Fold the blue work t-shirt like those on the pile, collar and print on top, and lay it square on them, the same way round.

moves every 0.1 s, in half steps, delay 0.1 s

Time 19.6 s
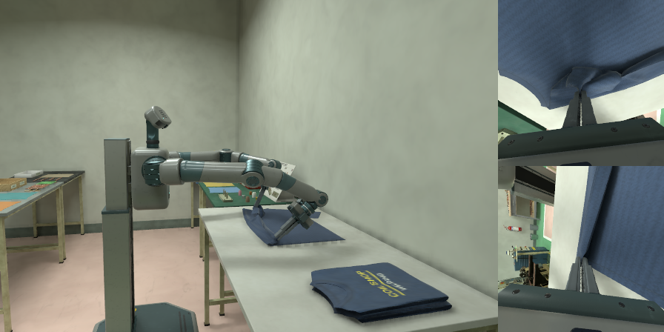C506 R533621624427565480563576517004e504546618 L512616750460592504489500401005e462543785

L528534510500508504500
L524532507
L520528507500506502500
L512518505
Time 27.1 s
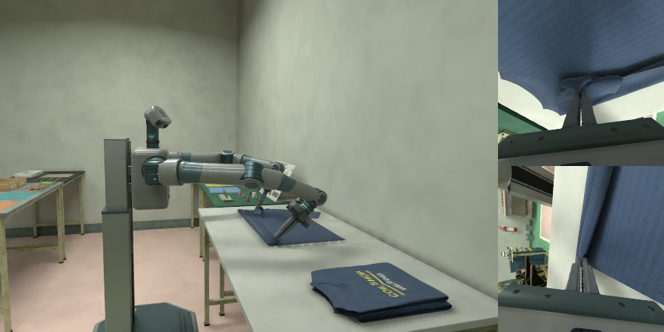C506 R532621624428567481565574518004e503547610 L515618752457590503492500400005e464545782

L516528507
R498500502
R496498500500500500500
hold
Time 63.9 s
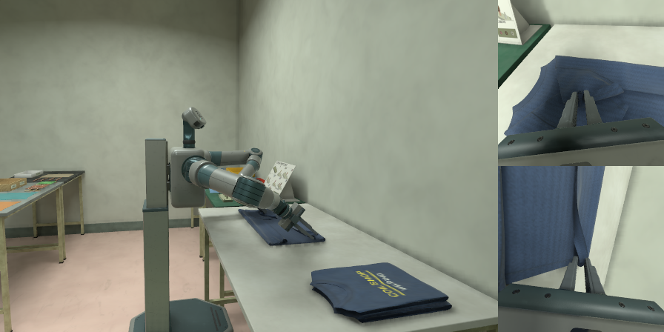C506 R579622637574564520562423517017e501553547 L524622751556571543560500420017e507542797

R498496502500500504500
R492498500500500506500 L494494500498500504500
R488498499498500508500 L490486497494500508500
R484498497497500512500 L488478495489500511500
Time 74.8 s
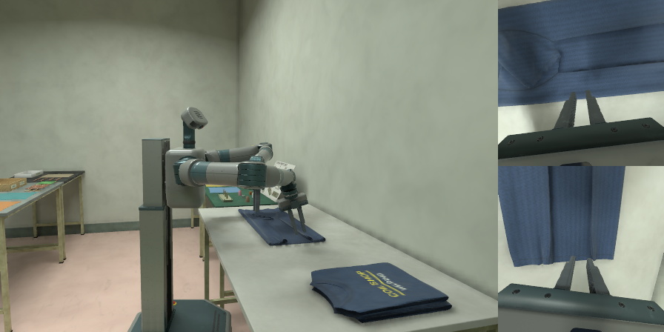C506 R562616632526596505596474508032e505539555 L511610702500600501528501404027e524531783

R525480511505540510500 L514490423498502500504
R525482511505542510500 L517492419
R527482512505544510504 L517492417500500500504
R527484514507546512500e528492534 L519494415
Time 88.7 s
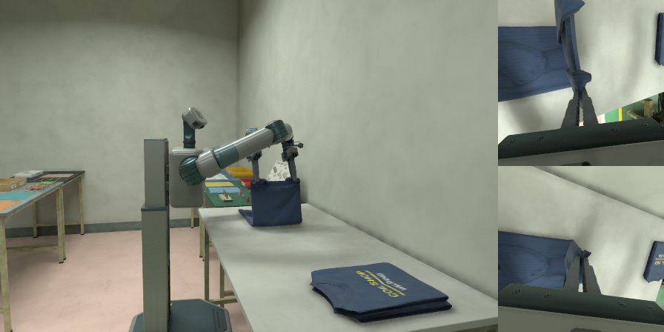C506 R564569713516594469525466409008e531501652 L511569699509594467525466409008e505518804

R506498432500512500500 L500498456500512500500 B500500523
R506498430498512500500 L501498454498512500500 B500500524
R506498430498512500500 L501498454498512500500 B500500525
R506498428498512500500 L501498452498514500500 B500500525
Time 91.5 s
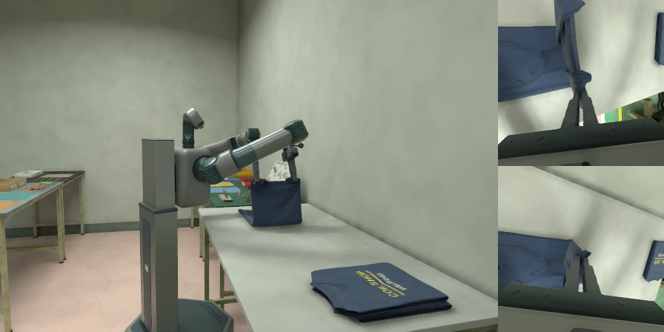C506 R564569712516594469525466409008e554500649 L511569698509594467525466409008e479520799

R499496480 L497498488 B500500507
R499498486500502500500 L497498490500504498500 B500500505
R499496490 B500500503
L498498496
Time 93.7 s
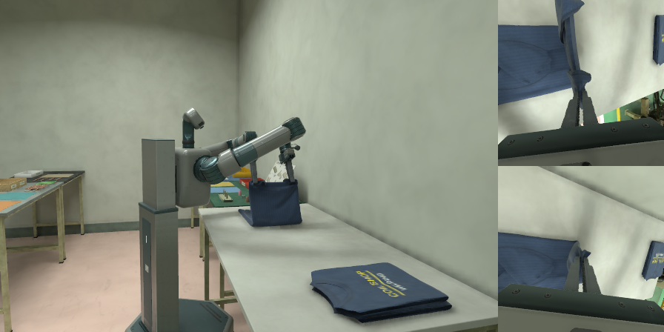C506 R561573723517592464524460411008e552497663 L509572709511592462523460411008e471527812

R480528565490500495500 L480528565490500497500
R480530567490500495500 L480530565490500497500
R478534567488498495500 L478532567490500497500
R478538567488498493500 L478536567490500497500
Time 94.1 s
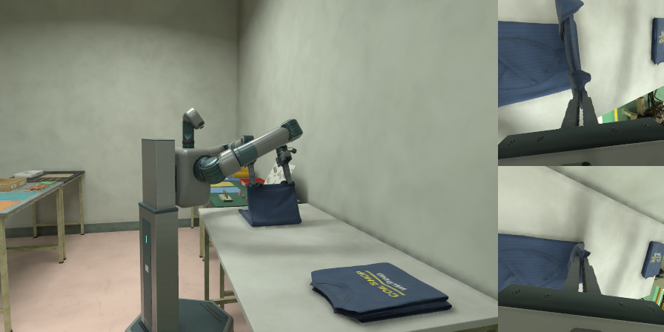C506 R558578734519589458523455414008e550500681 L506578720513589456523454414008e461537826

R478540565488498493500 L478542567488500497500
R480544565488498493500 L480546565488500497500
R480548565488498493500 L480550565486500497500
R480554565488498493500 L480554565488500497500
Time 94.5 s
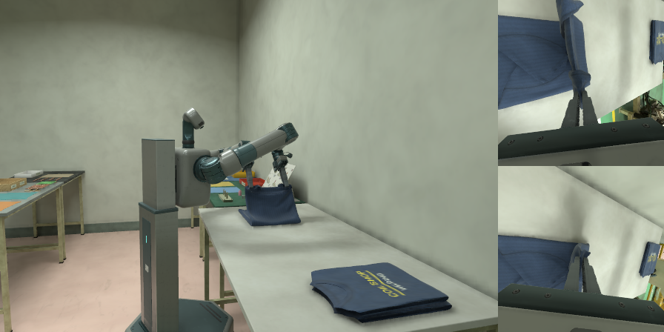C506 R556583743522586453523449417008e547504693 L503583729514586451522449417008e452545833

R480556563488498493500 L480556563488500497500
R481556561490498493500 L481558561488500497500
R483556557490498493500 L481558559488500497500
R483556557490498495500 L483556557488500497500
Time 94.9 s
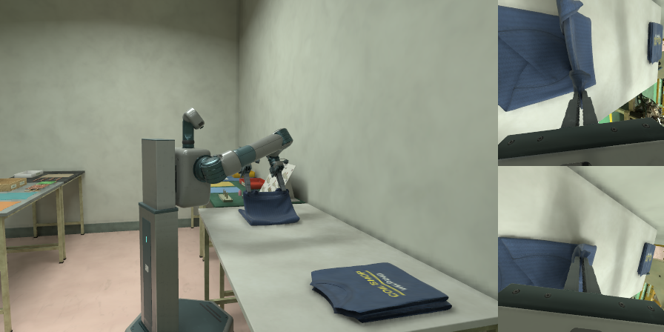C506 R553592754525581448521443421008e542512708 L500592740515582445521443421008e440557841

R483556555488498495500 L483554555488500495500
R483556553488498495500 L485554553488500495500
R485554549490498493500 L485554551490500495500
R485552547490498495500 L485554549490500497500
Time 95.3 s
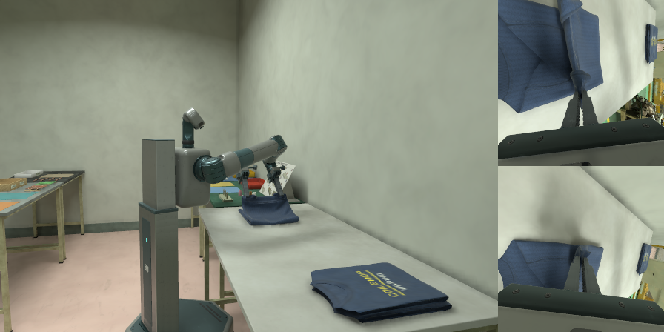C506 R550603764528577442520437425008e534524724 L497602750517577439520436425008e423569847

R488550543492498496500 L485552545490500497500
R488548541492498496500 L488548541490500497500e439534509
R488546539492498496500 L488546537492500498500
R488544535492498496500 L490544536492500498500
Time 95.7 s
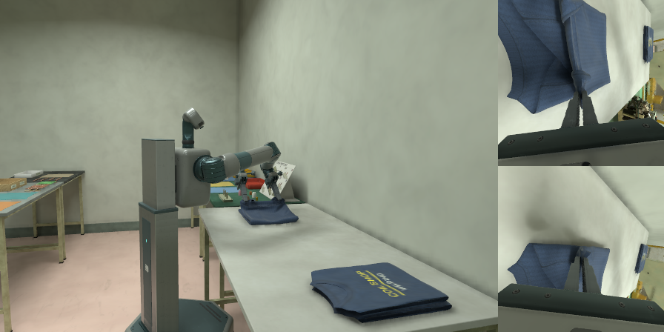C506 R548610771529574439520433428008e528531731 L495610757518574435519432429008e415574848

R488542531492498496500 L490542532492500498500
R490538528 L490538530
R493532524494498498500 L493532524494500498500
R495520514 L495522516
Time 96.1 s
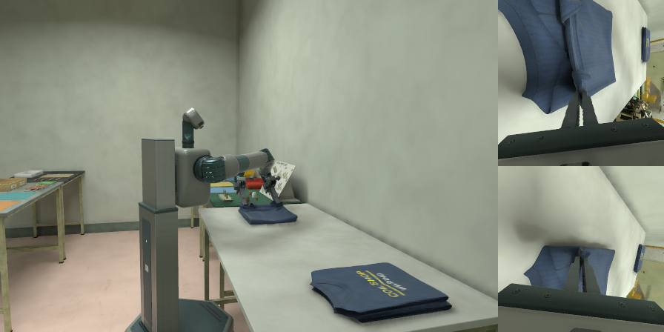C506 R546618777531570436519429432008e518543741 L494618763519570431518429432008e406579849

hold
hold
hold
hold
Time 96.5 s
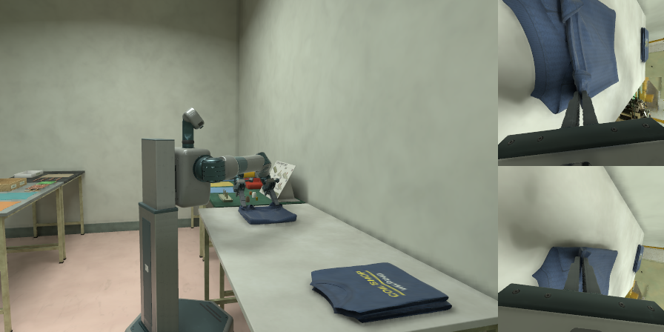C506 R546620779532569435519428433008e516546742 L493620765519569430517428433008e405580849

L498498498
hold
hold
L498498498
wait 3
R498500498502500500504 L500500498502500502505
hold
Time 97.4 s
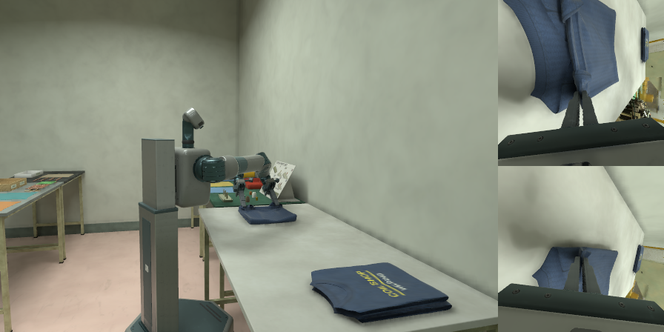C506 R546620779532569435519428433008e516546742 L493620765519569431517428433008e404580849

R498502496504500500506 L500500498504500502511
L498500498504500500500
R500500496504500500506 L498500496504500500505
R500500496 L498502496504500500500
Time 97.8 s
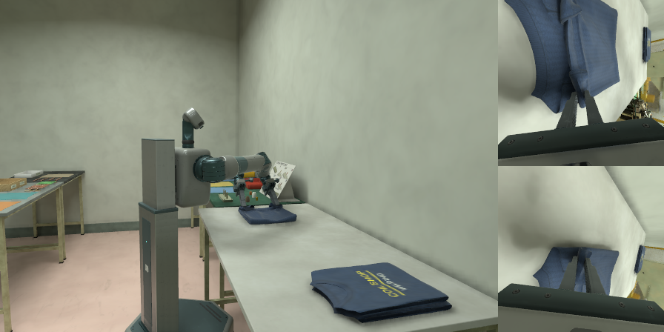C506 R546620779532570436519429432018e517545742 L493620765519570431518429432019e405579849

R500500498504500502500 L500502498504500500500
R498500498506500502500 L500502500506500502500
R498500500510502505500 L500500502510500503500
R498500502514502505500 L498500502514500503500
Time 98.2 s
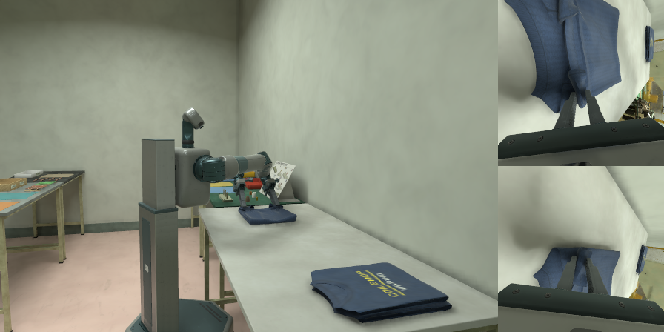C506 R546621779531572438519431430024e519544740 L493621765518572433518431430024e406579849

R498500504516502505500 L498502504516500503503
R498502504518502507500 L498502506518500505500
R496504506520502507500 L496504508520500505497
R496504508522502509500 L496502508522500505500
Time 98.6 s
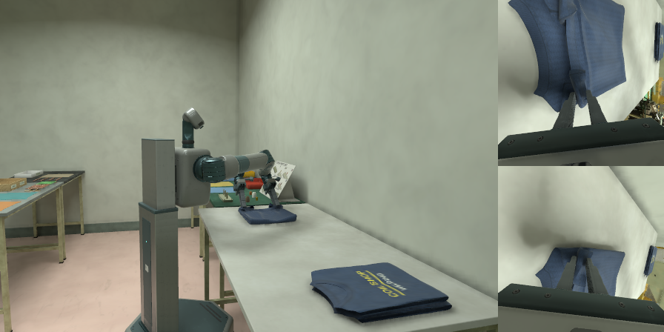C506 R546621780528578443521438425024e523540737 L493621766517578440520437425027e409576849

R496502508522502509503 L495504510522500507504
R495502510524502509500 L497502510524500507500
R495502512524502509500 L497502512526500507500
R495504514526502509500 L495504514528500508500
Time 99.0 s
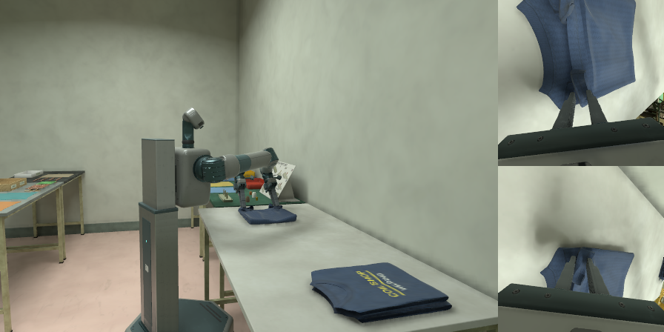C506 R545622782524585453522448418027e529537732 L492622768514585449522448418028e414572849

R493504516527502512500 L495504516530500508500
R493504516531502512500 L495506518532500508500
R493504518531502512503 L495504520532500508503
R493504520533502512500 L493504520534500508500
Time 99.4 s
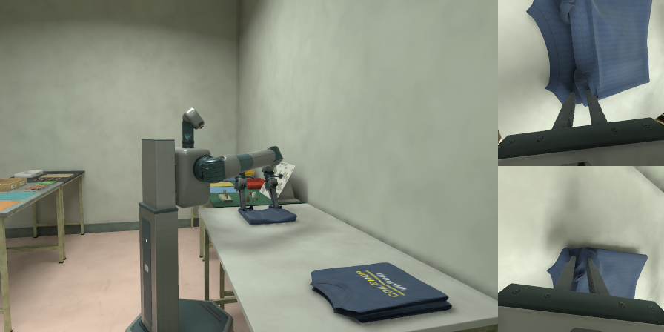C506 R544623785519592466524462411027e535534725 L492623771510593464524462410028e420567848

R493504522531500514500 L493504522534500508500
R493504524529500512500 L491504524532500508497
R491502526527500512500 L493502526528500508500e537470490
R490502530523500511500 L490502532524500507500
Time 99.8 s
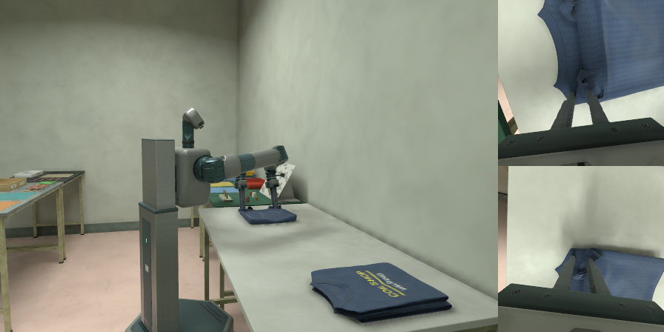C506 R544624789512598482526479406030e541534719 L490624775506598480525479405028e427563847

R490500534521502511500 L490500534522500507500
R490500534520500509500 L490500536520500505500
R490500532518500509500 L490500534520500505503
R491498526518500507500 L490498528518500505500
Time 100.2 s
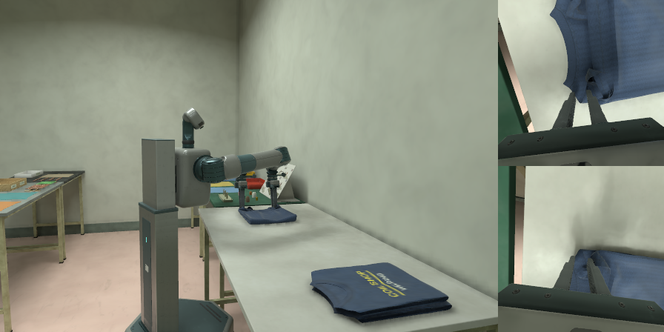C506 R542624794507600493526492404030e543535716 L489624780503600492525491404028e429559846

R493498520514500507504 L493496520516500505505
R495494512510500507500 L495492512
R496488508506500506504 L498488506
R498480506 L498482506
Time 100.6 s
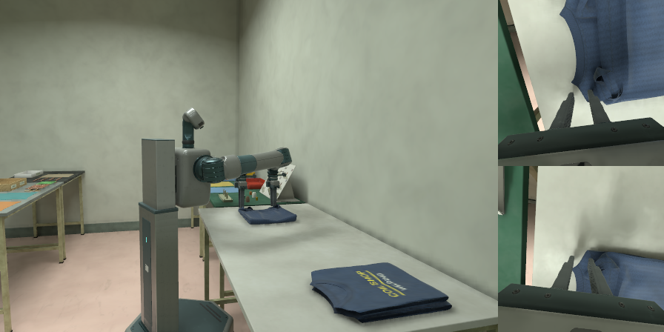C506 R541624798503600500526499404036e545536715 L488624784501600499525499403034e430557846

R498474504500500504500 L498476504500500500505
R498470502 L498470502
R498470500500500502504 L498468500
R498470500500500502500 L498470498
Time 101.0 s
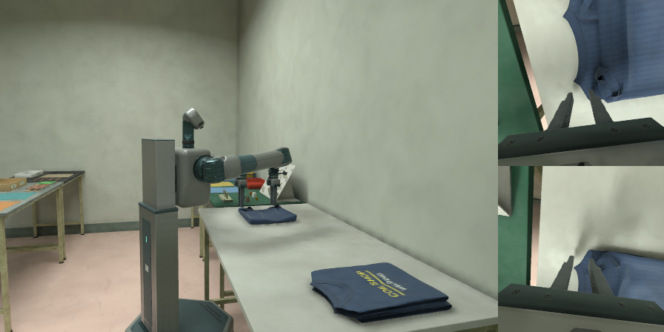C506 R541621799501600500527500404036e544535715 L488621785500600500525499403039e430555846

R500472498 L498474498
R500478498 L500480498
hold
hold
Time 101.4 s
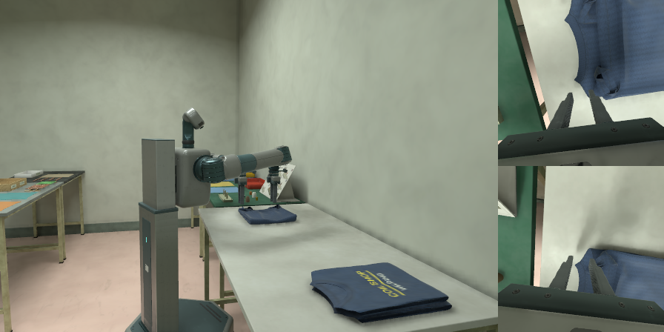C506 R541617799500600500527500404040e544533715 L488617785501600499525499403039e430553847

hold
hold
R499494486500500500496 L505494488502500500497
R499492476500500500491 L509492478502500500492
R500488464 L516488469
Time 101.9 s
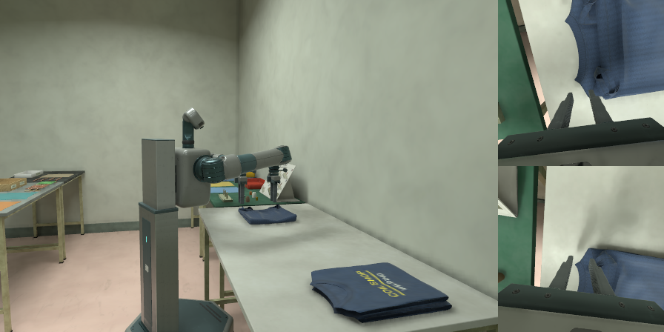C506 R541616798500600500527500404031e545533713 L488616784500600500525500403031e431552846

R502488458500500500495 L518488463500500500495
R502486456 L520486461
R503486454500500500493 L520488459500500500494
R503488452 L520488457
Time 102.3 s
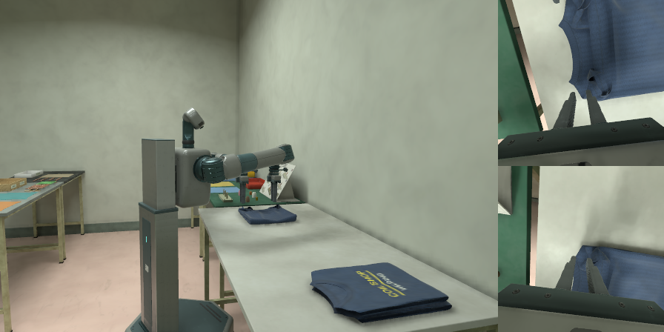C506 R541615792500600500527500404019e548530708 L491615779500600500525500403020e437552843

R505490448500500502496 L519490453500500500495
R507494446 L517492449
R511496445500500502497 L517496447
R513498441 L517500441e552496465
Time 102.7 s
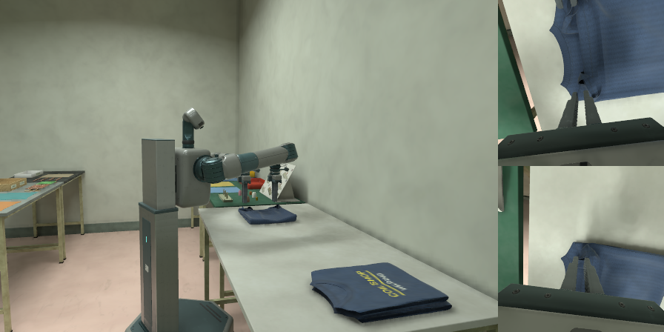C506 R542613784500600500527500404012e552529700 L494613772500600500525500403015e445551839

R516502435 L518502435500500498495
R516504431 L518506431
R516508429500500500497 L516508429
R516512435 L516512435500500500500
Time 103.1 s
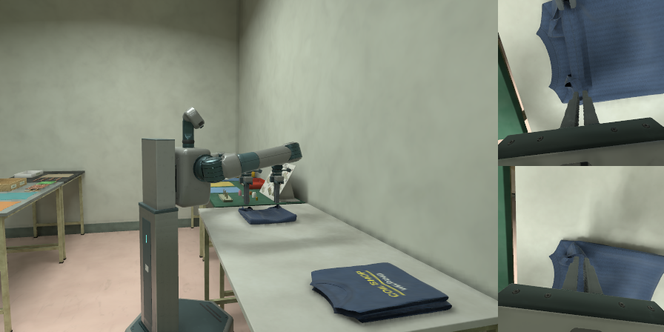C506 R545614774500600501526501404008e557528690 L497614762501600500525500403010e453551832

R513514443 L513514443
R510520457 L508520456
R506524470 L506524470500500500503
R503530480 L503532480500500500503
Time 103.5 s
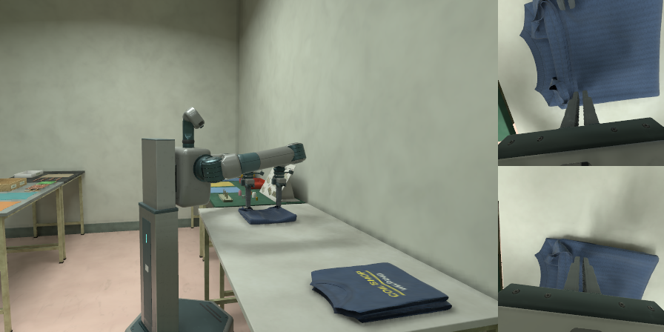C506 R547617766500600501527501404008e559529683 L499617753500600500525500403012e460553827

R501536488 L501536488500500500496
R501536490 L500536492
R498532494 L498532494
R498522500 L498522500
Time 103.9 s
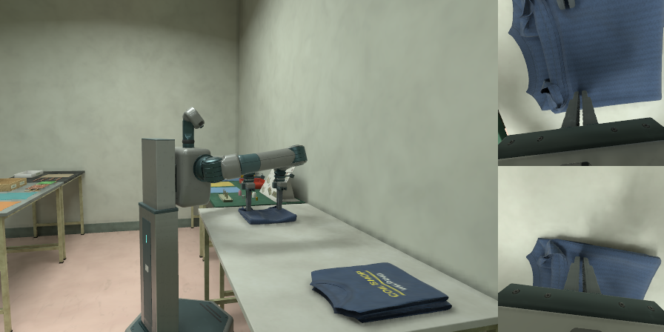C506 R548622764499600500527501404008e560532682 L500622751500600500526500403007e461557826

R496512508 L496512508
R493504520 L493504520
R488502531 L490502532
R486500541 L486500541
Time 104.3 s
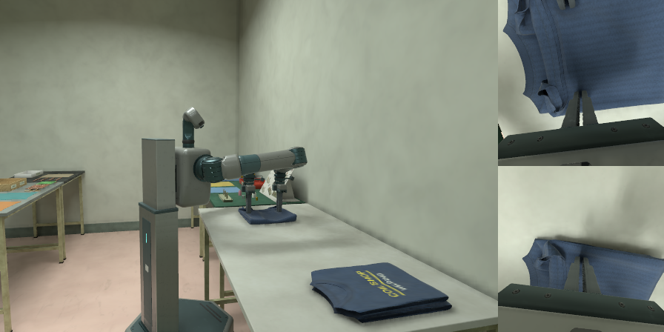C506 R547625765499600500527501404008e559533685 L500625753500600500525500403007e459558827

R483500549 L485500549
R483498553 L483500553
R483498555 L483500555
R483498553 L483500553
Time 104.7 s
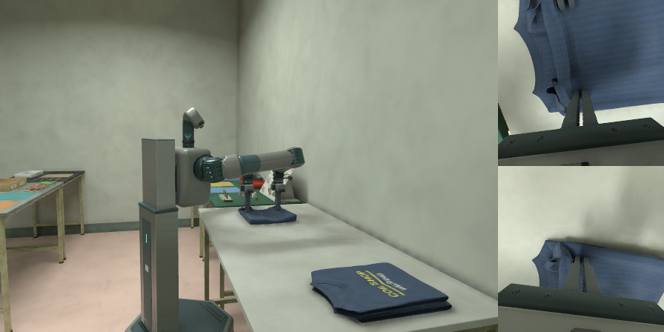C506 R545625773499600500527500404008e557535693 L498625760500600500525500403007e452558833

R485498549 L485498549
R487500545 L485498545
R488500541 L488498541500500500500
R488500539 L488500539
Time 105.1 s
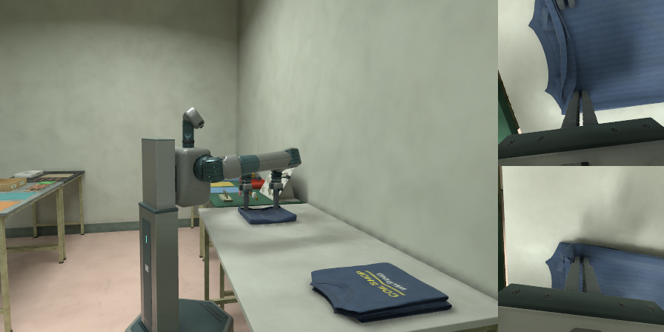C506 R543625781499600500527500404008e554536700 L495625768500600500525500403007e446558838

R488498539 L488500539
R488498537 L488500537
R488498537 L488498537
R488498533 L488498535
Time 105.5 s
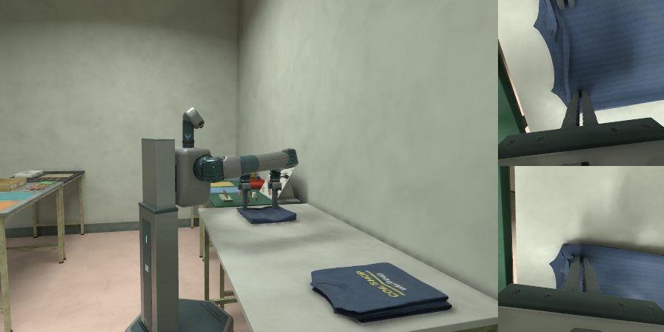C506 R542625787499600500527500404008e551537704 L494625774500600500525500403007e441558840

R488498533 L490498534
R490496532 L490496532
R490496532 L490496532
R490492530 L490492532
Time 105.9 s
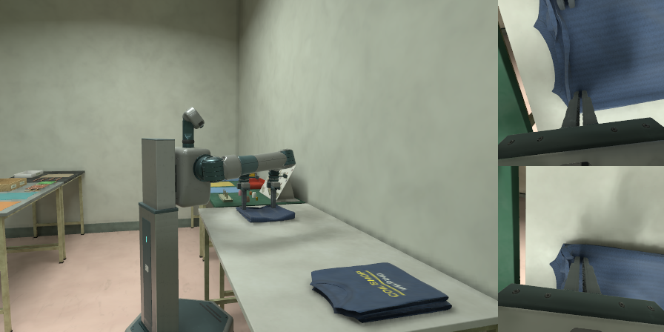C506 R540625792499600500527500404008e548538709 L492625780500600500525500403007e436557843

R490488530 L490488530
R491486526 L493484526
R493484520500502500506 L493482518500500500506
R495482512 L495482512e488486507
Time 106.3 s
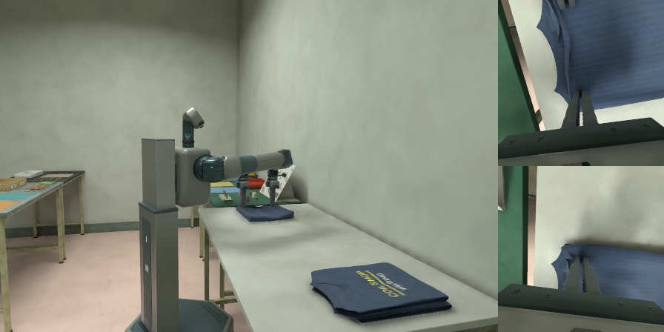C506 R538624798499600500527500404010e545538715 L491624785500600500525500403008e431556846

R500480506500500500505 L498482506500500500505e496482504
R500480502e494490508 L498482502e500484504
R500480500500500498504 L498480500500500500505
R498478500 L500478500
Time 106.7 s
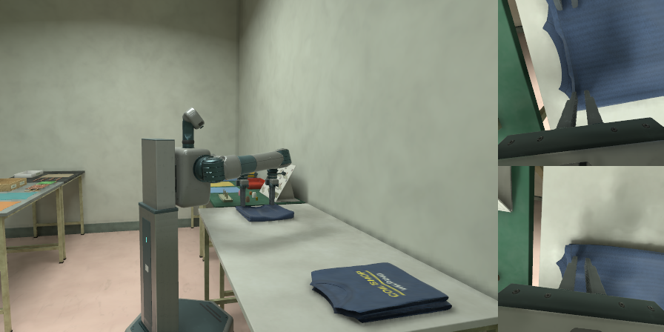C506 R538622799499600500526500404019e544537715 L490622787500600500525500403018e430554846

R498478498500500500504 L498478498500500500504
R498478498 L500480498
R500478498500500500503 L500480498502500500503
R500480498 L500480498
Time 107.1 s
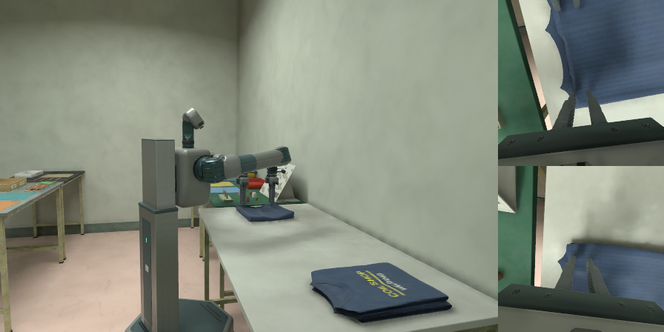C506 R538618799500600500526500404030e543534716 L490618787500600500525499403030e430551846

R498480498 L498480498
L498486498500500500500
hold
L500496498
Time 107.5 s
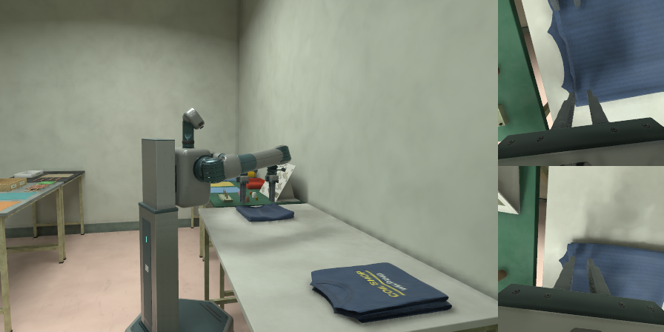C506 R538615799500600500526500403030e543533716 L490616787500600500525500403030e430550846

hold
hold
hold
R500500498500498500503 L496500494500498500503
R502504498500498500506 L494504492500498500506
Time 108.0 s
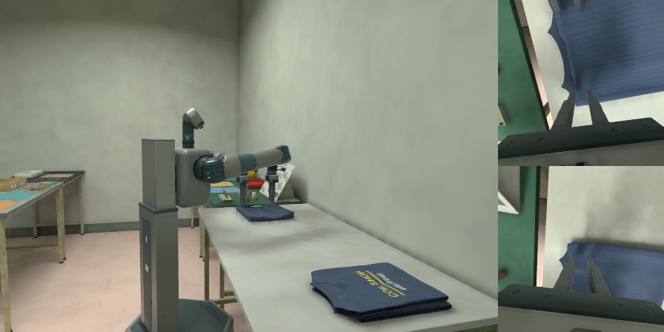C506 R538615799500600500526500403031e543533716 L490615787500600500526500403033e430550846

R504508500500496500500 L491508487
R504512500502496500504 L491512485500496500504
R504514500502496500500 L489514485
R504514500502496500505 L489514485500494500505
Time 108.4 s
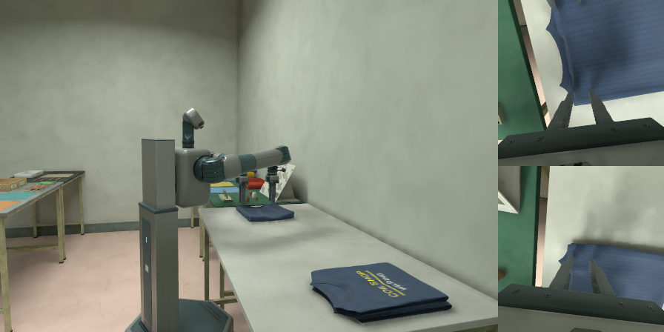C506 R539617800500600500528500404040e543533716 L489617785500600500527500404040e430551846

R506514500500496500500 L489516487
R504516500500494500500 L491516487500494500500
R502518500 L494518492
R500520500 L496520494500496500500
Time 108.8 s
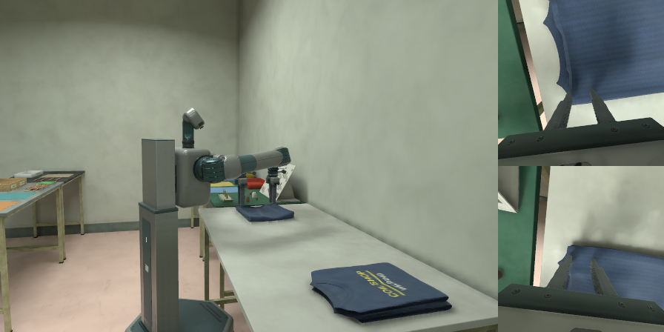C506 R539620800500600500530500405045e543535716 L488620784500600500530500405045e430553846

R500520498500498500500 L498520496
R500520498500498500503 L498520496500498500503
R500518496 L498518498
R500518498 L500518498
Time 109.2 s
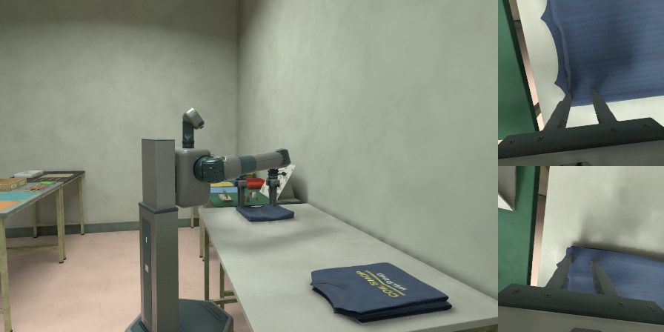C506 R540624800500600500532500405048e543538717 L487623783500600500531500405048e430556846

R500516498500500500497 L500518498500500500497
R498516498 L500516498
R498514498 L500514498
R498512496 L500512498
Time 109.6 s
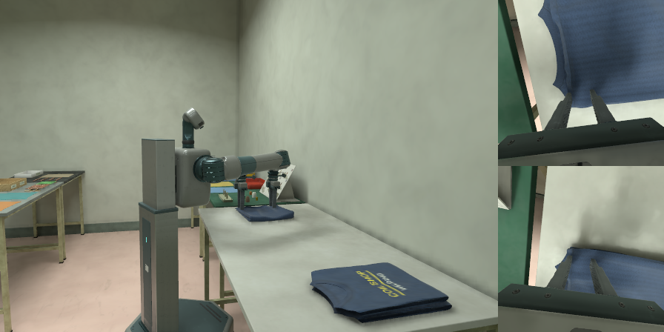C506 R540626800500600499532500405045e543540717 L488626783500600499531499405045e430557846

hold
hold
R500504498502500500503 L498504498502500500503
hold
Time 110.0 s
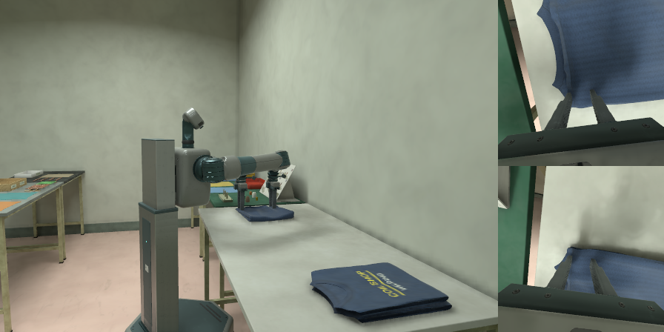C506 R540627800500600500532500405045e543540717 L488627783500600500531500405048e430558846

hold
L500504498500500500500
hold
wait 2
R500504494500500500494 L500504496500500500494
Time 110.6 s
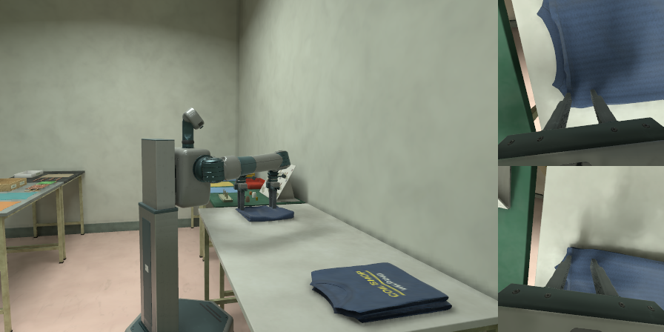C506 R540627800500600500532500405047e543540717 L488627783500600500531500405048e430558846

R501504490500500500490 L500504492500500500490
R503504490 L503504490
R503504488500500500497 L501504488500500500497
R503504488 L503504488
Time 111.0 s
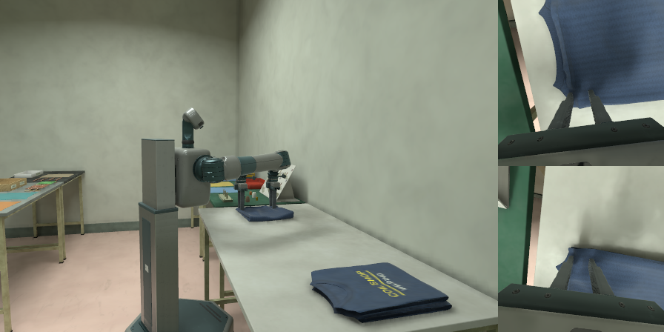C506 R540627800500600500532500405035e544540717 L488627783501600500531500405035e431558846

R503504488500500500495 L501504488500500500495
R503504488 L503504488
R503504488500500500496 L501504490500500500496
R503504488 L501504490
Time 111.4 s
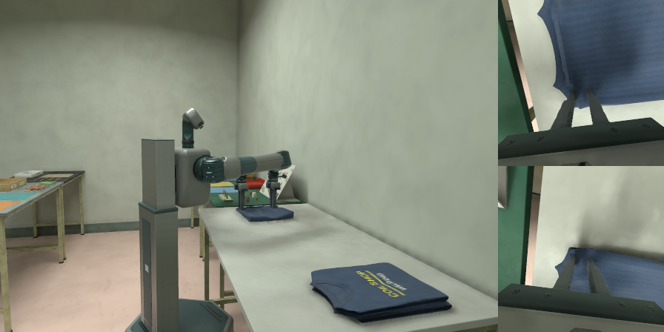C506 R540627798500600500532500405027e545540715 L488627781501600500531500405028e432558845

R503504490500502500496 L501504490500500500495
R503504490 L501504490
R503504490 L501504490
hold
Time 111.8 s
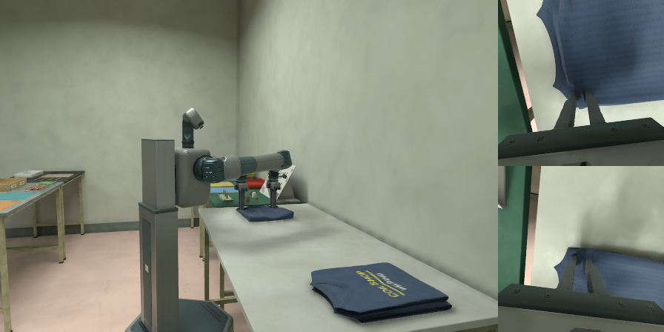C506 R540627798500600501531500405023e545540714 L489627781501600500531500405023e433558845

hold
hold
R500504494498500500495 L500504496500500500495
hold
